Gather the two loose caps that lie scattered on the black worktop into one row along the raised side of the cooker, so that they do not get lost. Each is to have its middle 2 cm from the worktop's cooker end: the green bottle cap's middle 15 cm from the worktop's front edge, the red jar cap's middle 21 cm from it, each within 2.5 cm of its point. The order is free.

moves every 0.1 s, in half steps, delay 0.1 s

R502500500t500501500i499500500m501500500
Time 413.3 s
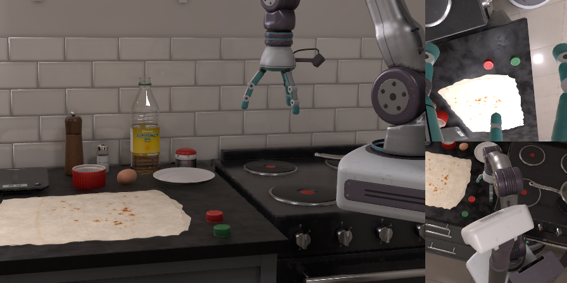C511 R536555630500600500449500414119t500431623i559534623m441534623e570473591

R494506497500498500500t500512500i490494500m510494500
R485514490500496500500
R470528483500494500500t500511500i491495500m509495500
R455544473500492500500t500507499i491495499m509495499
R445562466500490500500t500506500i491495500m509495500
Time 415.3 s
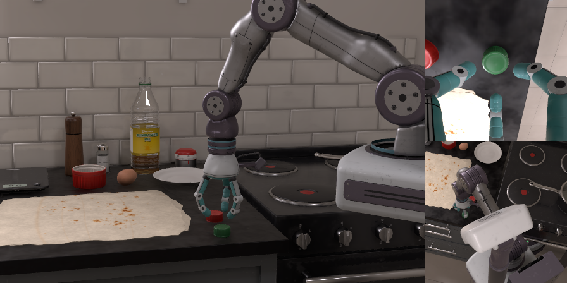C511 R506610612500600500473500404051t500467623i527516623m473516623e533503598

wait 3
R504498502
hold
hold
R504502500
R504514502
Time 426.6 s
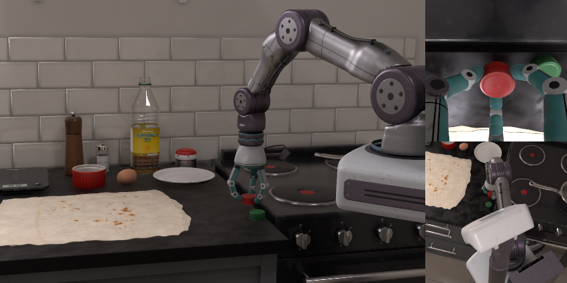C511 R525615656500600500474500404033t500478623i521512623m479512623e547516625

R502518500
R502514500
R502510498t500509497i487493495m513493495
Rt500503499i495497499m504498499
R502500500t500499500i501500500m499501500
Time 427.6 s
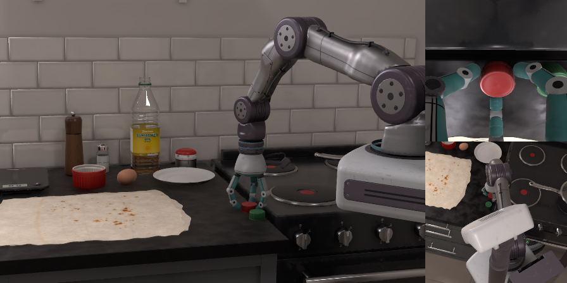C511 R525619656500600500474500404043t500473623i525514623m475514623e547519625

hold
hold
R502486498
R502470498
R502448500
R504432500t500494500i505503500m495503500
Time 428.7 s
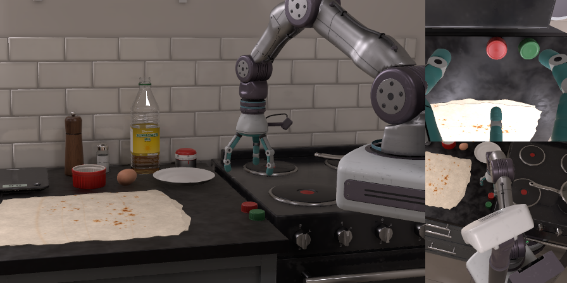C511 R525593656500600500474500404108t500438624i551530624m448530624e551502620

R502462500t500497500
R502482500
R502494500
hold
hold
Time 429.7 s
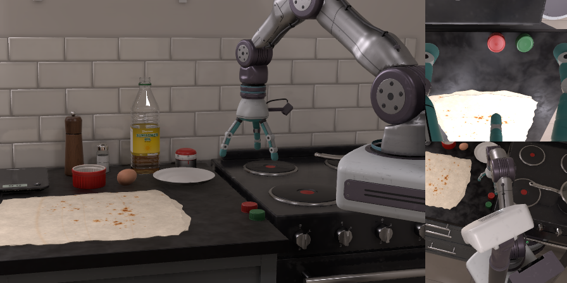C511 R525587656500600500474500404119t500431623i560535623m440535623e553498617

hold
hold
hold
hold
hold
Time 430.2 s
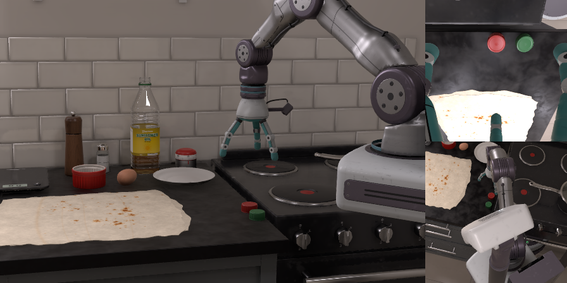C511 R525587656500600500474500404119t500431623i560535623m440535623e553498617

done
